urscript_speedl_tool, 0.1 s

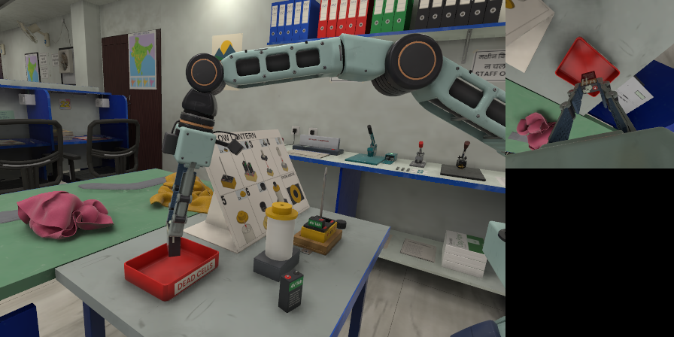R -138 223 526, -19 98 -6, 37 1 -93, 35. Base. Camera 337, 1 21 98, 100 -6 0

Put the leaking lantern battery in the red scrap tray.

speedl(in_tool([0.013, 0.001, 0.074, 0.00, 0.00, 0.00]), a=5)
rq_move(208)
set_base([0.000, 0.000, 0.00])
